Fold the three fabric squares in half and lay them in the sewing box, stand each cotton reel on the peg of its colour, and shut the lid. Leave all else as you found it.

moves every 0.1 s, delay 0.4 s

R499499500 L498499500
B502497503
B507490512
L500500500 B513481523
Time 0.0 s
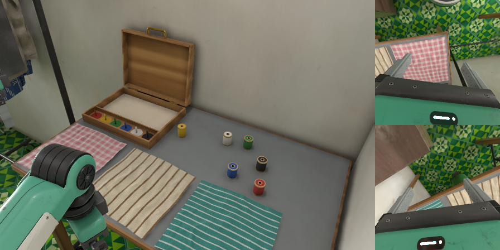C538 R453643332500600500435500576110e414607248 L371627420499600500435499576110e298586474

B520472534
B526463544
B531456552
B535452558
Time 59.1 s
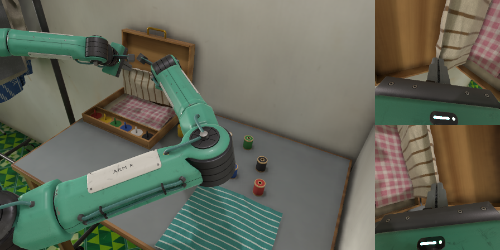C538 R482637491495557582533424556002e510604356 L442637516528564571467576444002e336589458

R492512489494501503500 L492512489494501503500
R492512488494501503500 L492512488494501503500
R492512487493501503500 L491512488493501503500
R492512487493500503500 L492512487493501503500
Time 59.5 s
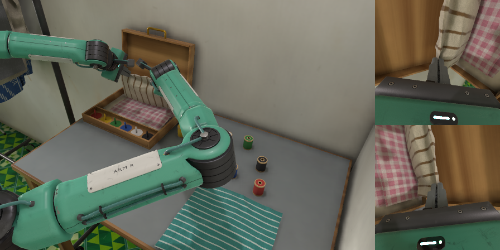C538 R479642488493563577536429561002e511605356 L440643512525570567464571439002e336590459

R492512488493500503500 L492513488493500503500
R492513488493500503500 L492513488493500503500
R492513487493501503500 L492513488493500504500
R492513487493501504500 L491513488493500504500
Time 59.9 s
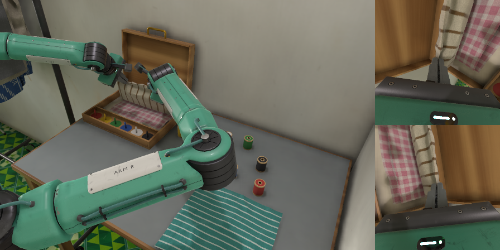C538 R476648483491570571539437567002e511606355 L437649507523577559460563433002e333592460

R492512488493500504500e499499502 L492512488493500503500
R492512489493500503500 L492512488493501503500e501506502
R492511489493500503500 L493511488493501504500e502503500
R493511489493500503500 L493510489494500504500e503506501
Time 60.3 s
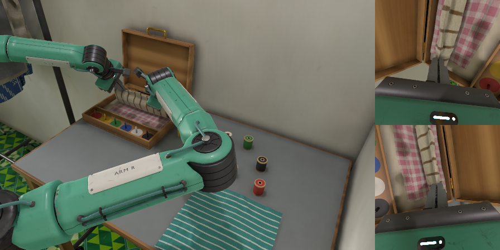C538 R473654477488576563543447573002e511607354 L434655502519584550457553427002e333594461

R494510490494500504500 L493511490494500504500e503507501
R493509491494500504500 L493510491494500503500e502508502
R494508491495500503500 L494508491494500503500
R494508491495500503500 L494508491495500503500
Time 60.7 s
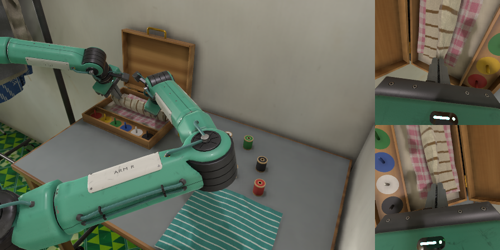C538 R471660473484582555546457578002e511606355 L431660497514590542454543423002e332595462

R495508492495500503500 L495508492496500503500
R495507493495500502500 L496507493496500502500
R495505494496500502500 L495506494496500502500
R496504495497500502500 L495504495496500502500
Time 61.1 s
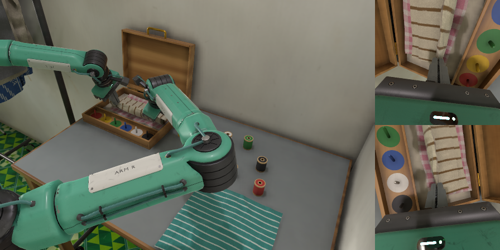C538 R468664469479585548548466581002e511607355 L429665494510594534452534419002e333598463

L497502497
R499500498 L499500498
hold
hold
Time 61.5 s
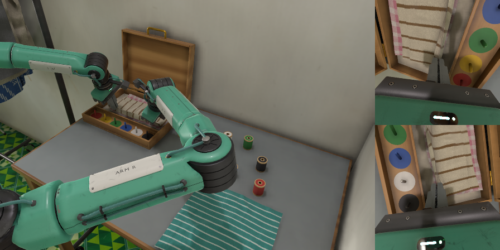C538 R467667467476587543549472583002e511608355 L428668491507596528451528417002e333600463

hold
R500497502501500499500 L500497502502500499500
R501494504503500498500 L501494504503500498500
R502491506504500497500 L502491506504500497500
R503490507505500497500 L503490507505500497500
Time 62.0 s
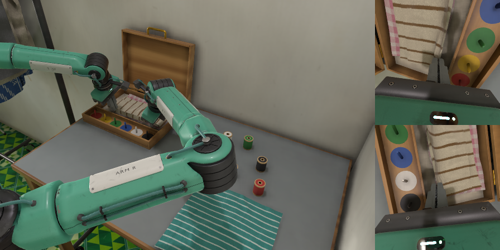C538 R467667467476587543549472583002e511608355 L428668491507596528451527417002e333600463

R504488509506500496500 L504489508506500497500
R506487510507500496500 L506488509507500496500
R506486510508500496500 L506486511508500495500
R506485511508500495500 L506485512508500495500
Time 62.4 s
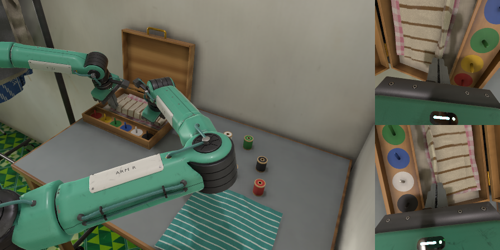C538 R468665469479586547548467582002e511608355 L429666493509594532452533419002e332598463

R506484513508500495500 L506484513508500495500
R507483514509500495500 L507484513509499495500
R508483514509500496500 L507484514509499495500
R508483514509500496500 L508483514509500496500
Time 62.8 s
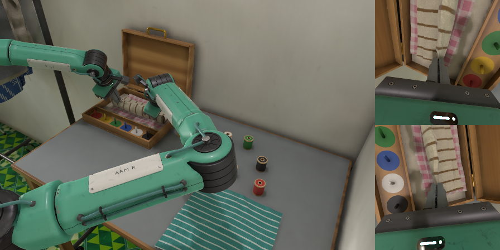C538 R471660473483581556546456577002e511607355 L432661498515589542454544423002e332596462

R507483514509499495500 L507482514508500496500
R507483514508499495500 L507482514508499496500
R507484513508500496500e498496504 L507484513508499496500
R507485513508500497500 L507486513508499496500
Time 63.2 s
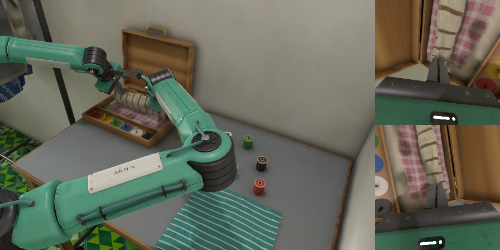C538 R475653480489575566542444571002e511606355 L435654504520582553458556429002e333593461

R506486511507499497500 L506487512507500496500
R505487510506499497500 L505488511506500497500
R504489509505500497500 L504489509505499498500
R503491507504500498500 L503491507504499498500
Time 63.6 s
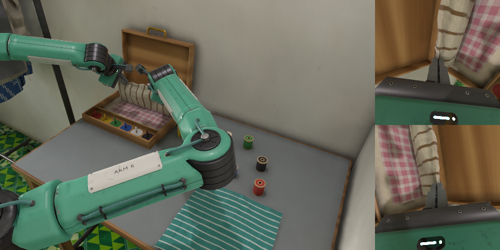C538 R478647486493567574538433564002e511605356 L439647510524574563462567436002e335591459

R502494504 L501494503503500498500
R500497501501500499500
hold
hold
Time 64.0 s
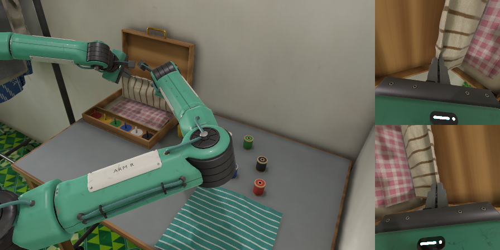C538 R481642490494561579535427559002e510605357 L442643515526568569465573441002e337591458

R499499499
L499499500
hold
L499499499
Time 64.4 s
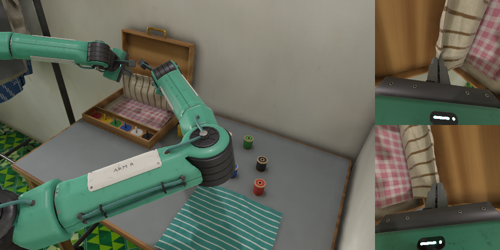C538 R481641491495560580534426558002e510605357 L442642515527566570466575443002e337591458

hold
hold
hold
hold
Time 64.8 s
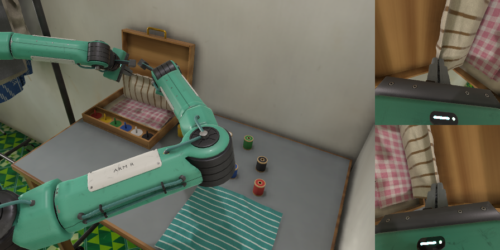C538 R481641491495560580534426558002e510605357 L442642516527566570466575442002e337591458

hold
hold
hold
hold
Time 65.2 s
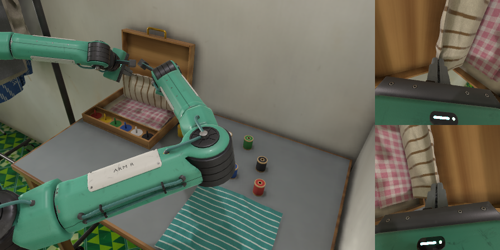C538 R481641491495560580534426558002e510605357 L442642516527566570466575442002e337591458

R498503499499500501500 L498503499499500501500
R498508499498500501500 L498508499498500502500
R498510498497500502500 L498510498497500502500
R497509497496500502500 L497509497496500502500
R496508494496500502500 L496508494495500502500
R494508491495500503500 L494508492495500503500
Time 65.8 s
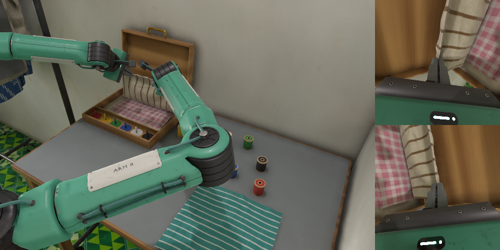C538 R481643491494561579535427559002e510606357 L442644515526568569465573441002e337592458

R493508490494500503500 L493508490495500503500
R493508490494500503500 L493509489494500503500
R493510489494501503500 L492510489494501503500
R492510488493501503500 L492510489493501503500
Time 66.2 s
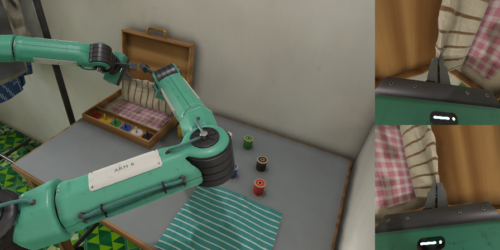C538 R480648489492566575538432563002e510606357 L441648513524573564462567436002e338593459

R492510488493500503500e499498502 L492510488493500503500
R492510489493500503500 L492510489493500503500
R492510488493500503500 L492511488493501503500
R492510488493500503500 L492510489493501503500
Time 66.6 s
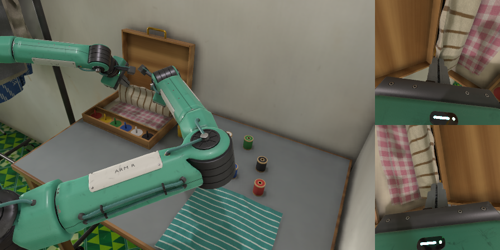C538 R478652484489572568541441569002e511607357 L438653509521580556459559431002e336595460

R492510489493501503500 L492510489494500503500
R492510489493501503500 L493510488494500503500
R493509489494500503500 L493509489493500503500
R493508489494500503500 L493508489493500503500
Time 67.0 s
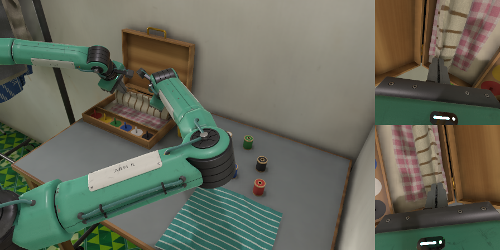C538 R475657480485578561544450575002e511606357 L435658504517586548456550426002e335597461

R493508490494500503500 L493508490494500503500
R493507491495500503500 L493508491495500503500
R494507491495500503500 L494507491495500503500
R495506491495500503500 L494506492496500503500e503502499
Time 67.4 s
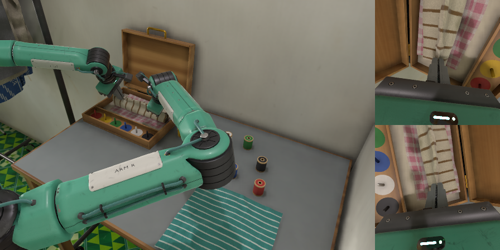C538 R472662475482583553546460579002e511607357 L433662499513591539454540421002e334599462

R495505493496500502500 L495505493496500503500
R495504494497500502500 L495504494497500502500
R496502496 L497502496
L498500498
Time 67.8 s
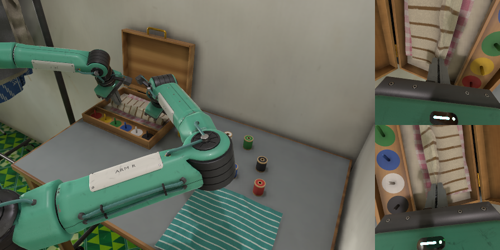C538 R470665471478586547548468582002e511608357 L430666496509594532452533418002e335600462

hold
hold
R499499499500500499516 L499499500500500500516
hold
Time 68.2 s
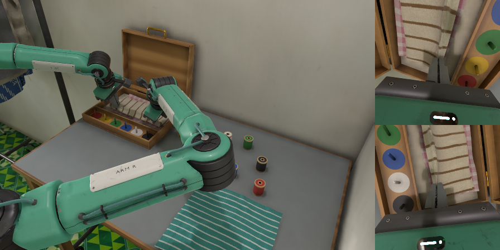C538 R469667470477587544549471582002e511609357 L430667494507595530452529418002e335600462

R499499499500500500500
hold
hold
hold
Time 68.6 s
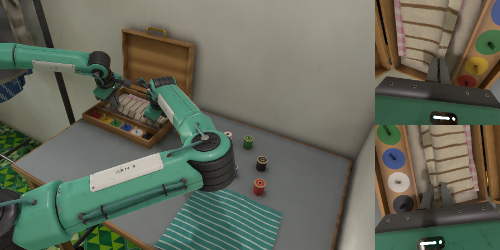C538 R469667470477587544548471582018e511609357 L430667494507595530452529418018e335600462

R498490499499500500500 L498491499499501500500
R498482498499500501505 L498482498498501500505
R497477497498499501500e498491501 L497477497497500500500
R499475496497498501514e497489503 L498474495496499499509
R505472495496495500500 L502472489495495498500
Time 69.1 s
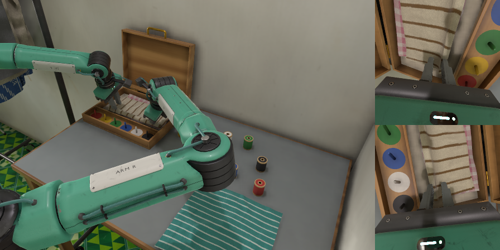C538 R469666470477587544549471582018e511608357 L430667494507595529451529418018e335600462

R513471493494492500509 L506472482493492497509
R520477491493489500500 L512477473492490497500
R525483490493488499504 L516483469492489496504
R526491489493488498500 L518491468492488496500
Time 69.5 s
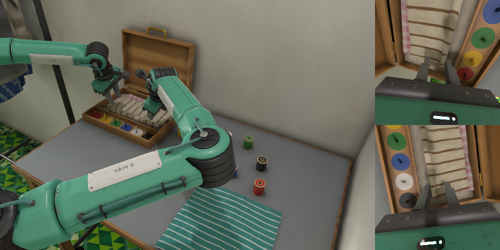C538 R469656469475588540547475585032e510604357 L429657493508597525452525416032e334596461

R525496489493487498503 L518496469493487495500
R524500490494486497500 L518500469494487495500
R523501490494486497500 L519500469494487495504
R523500490494487497500 L520500469494487495500
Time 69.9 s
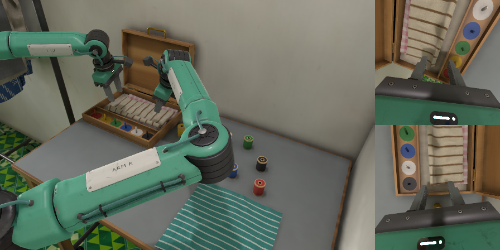C538 R479648465470592527532483593045e510603358 L436648481510598515467517407045e339594459

R523500491495488497500e495496511 L520500471494488496500
R521500492495490497500e495496510 L519501473494489496500
R518499492495491498503 L517501476495491496500
R515500493496492498500 L514500479496492497500
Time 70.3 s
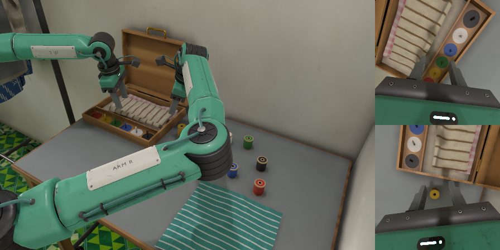C538 R490648461469594512512491599048e509604361 L444648468515599508488510401049e344594456

R512501495497494498500 L511500483497494498500
R506500497499496499500 L506500490499497498500
L501500497500499499500
hold
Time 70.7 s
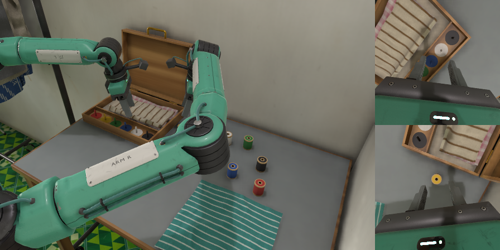C538 R499648458471596501496498600051e507603364 L453649457519598503504502400049e350595453

hold
hold
hold
B500500497
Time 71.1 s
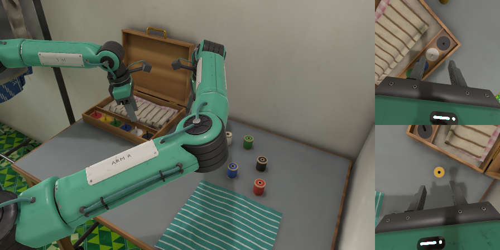C538 R502649457472596498491500600051e507603365 L456650454521598502508500400049e351596452

B500500488
B500500474
B500500461
B500500450
B500500440
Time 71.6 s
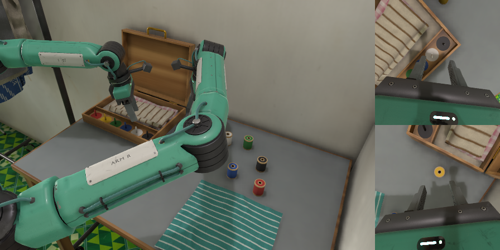C538 R503649455472596498493500600051e508603362 L457650453521598502507500400049e353596452

B500500432
B500500427
B500500426
B500500425
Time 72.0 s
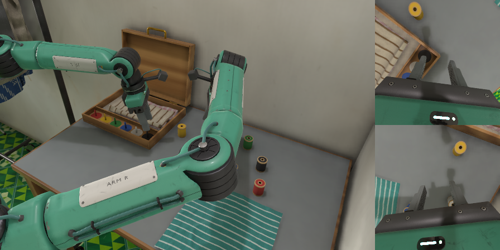C538 R519649431472596502507500600051e510603339 L473650436521598499492500400049e370596451

B500500429
R498498500 B500500435
B500500443
B500500455
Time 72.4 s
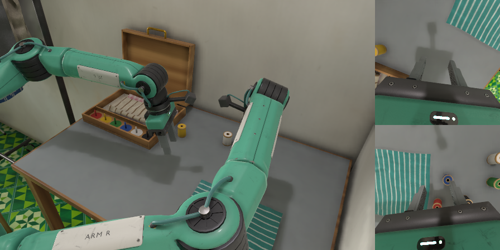C538 R536649392473596508529500596051e507603304 L493650406520598494470500405049e395596444

B500500466
B500500480
hold
hold
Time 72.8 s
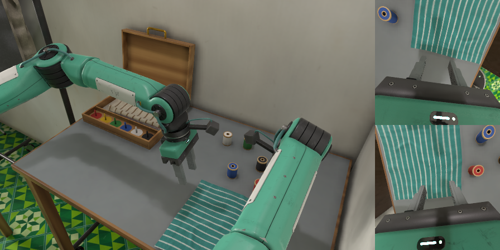C538 R543649359475596513545500589051e499603277 L503650381518598491454500411049e413596435

hold
hold
hold
R498507500 L499507500
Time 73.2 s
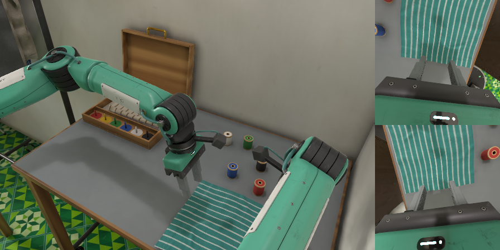C538 R544649352476596514549500587051e497603272 L504650375518598490451500413049e417596433

R498516501 L499516500
R499524500 L499524500
R500529499500501500500 L499528500
R499530500 L498530500
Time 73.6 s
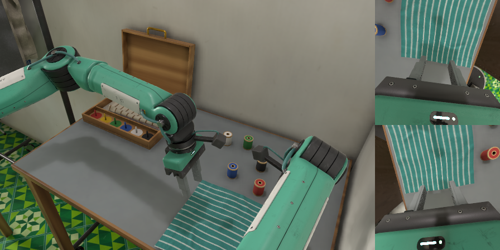C538 R544650352476596514549500587051e497603272 L504651375518598490451500413049e417596433

R498529500 L499529499
R498524500 L499525499
R499520500 L498520499
R499513500 L498513500
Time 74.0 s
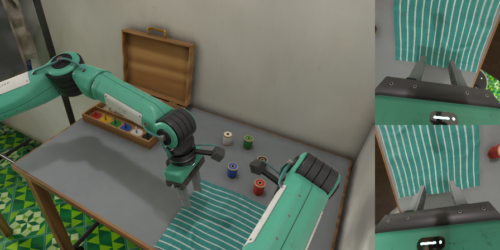C538 R544662352476596514549500587051e498608271 L504663375518598490451500413049e418602434

R499507500 L499508501
R498504500e501499504 L499505500
R498504500 L499503500
R499502501 L498502500
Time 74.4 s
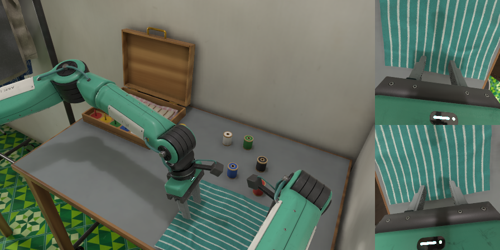C538 R544672352476596514549500587051e499612271 L504672375518598490451500413049e419607434

R499501500 L498501500
L499501500500501500500
R499500500500500500497
hold
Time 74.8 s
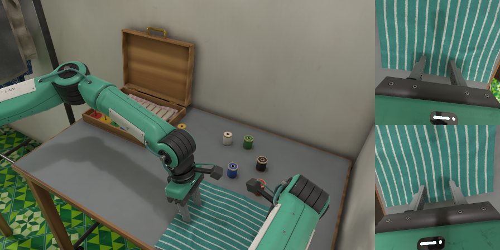C538 R544674352476596514549500587051e499612271 L504674375518598490451500413049e419608434

hold
hold
hold
R499500500500500499493 L498501500499500500492
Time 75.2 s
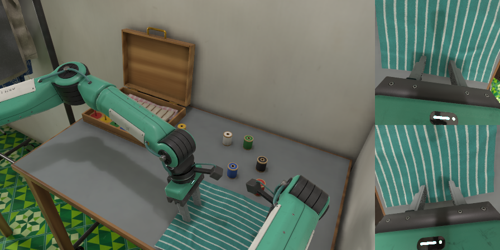C538 R544674352476596514549500587048e499612271 L504674375518598490450500413049e419608434

R499501500500500499490 L498501500499500500490
R499501500499501500492 L498501500500500500492
hold
R499501500500500500500
R499501500500500500494 L499501500500500500493
R499501500500500500500
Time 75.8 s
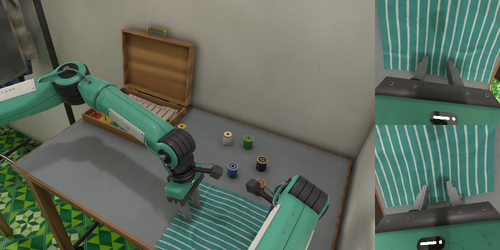C538 R544674352476596514549500587034e499612271 L504674375518598490451500413034e419608434

L499501500
R498501500500500500492 L499501500500500500493
hold
hold
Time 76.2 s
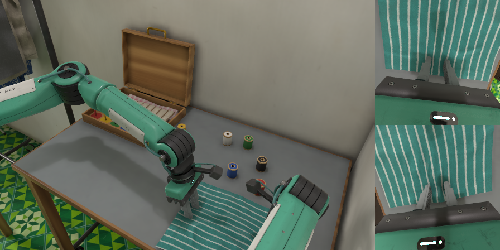C538 R544674352476596514550500587028e499612271 L504674375519598490451501413027e419608434

R499501500500500500493 L499501500500500500492
hold
R499501500500500500495 L499501500500500500495
hold
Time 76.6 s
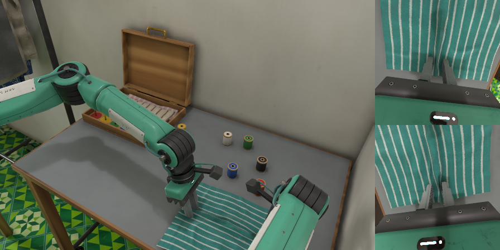C538 R544674352476596514550500587020e499612271 L504674375518598490451500413021e419608434

R498501499499500500495 L499501500500500500495
hold
hold
hold
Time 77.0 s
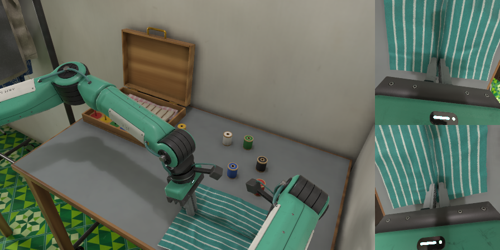C538 R544674352476596514550499587007e499612271 L504674375518598490451500413006e419608434

R499496499 L498497500
R499491499 L498492500
R498485500 L499486500
R498482501 L498483500
R498480501 L498481500
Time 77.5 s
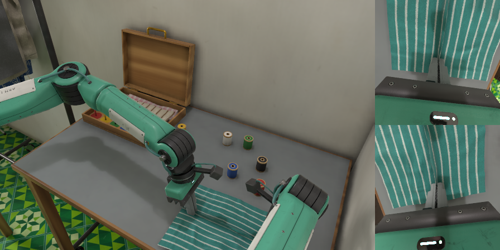C538 R544674352476596514550500587002e499612271 L504674375518598490451500413002e419608434

R499480500 L499480501
R499478500 L499478501
R498476500 L498477500
R498474501501500500500 L498475500500501500500
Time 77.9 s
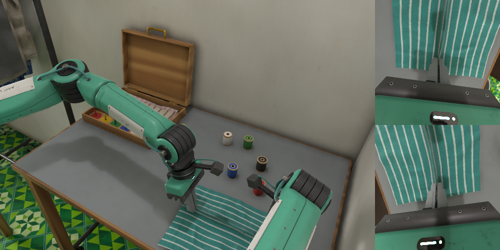C538 R544668352476596514550500587002e498610271 L504669375518598490451500413002e419605434

R498474500 L498475501501501500500
R497474501501501500500 L498474502
R496474501502501500500e498490501 L497473502502501500500
R496472501 L496473502
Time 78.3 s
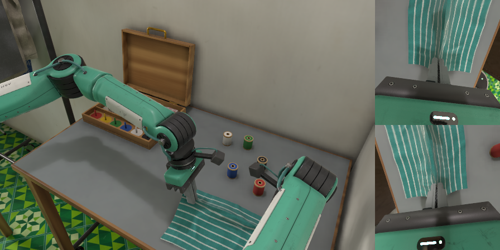C538 R544659352476596514550500587002e498607271 L504659375518598490451500413002e418600434

R495472500501501500500 L496473502502501500500
R495474501502501500500 L496474504502501500500
R495475501502501499500 L496475503502501500500
R494475501502502499500 L495476503502501499500
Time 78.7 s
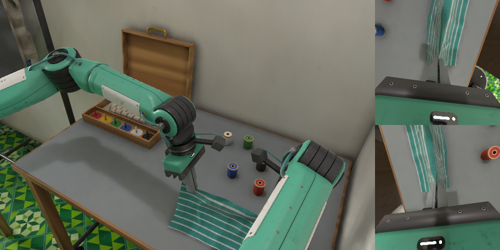C538 R543648352476596516551498586002e497602271 L504648376518598492449502414002e416594432

R493477502502502499500 L494477504503502499500
R493478503503502499500 L494478505503502500500
R493480502 L494480505503502500500
R493482502502501499500 L494483505
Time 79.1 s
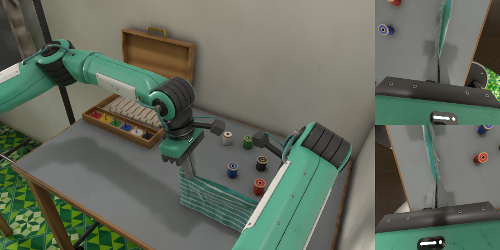C538 R542637353477596519552495585002e496599270 L503638377518598494448504415002e415589431

R492483502502501499500e497494498 L494484505502501500500
R493485502502502500500e497493499 L495486504502501500500
R494488501 L495489502502501499500
L497493501
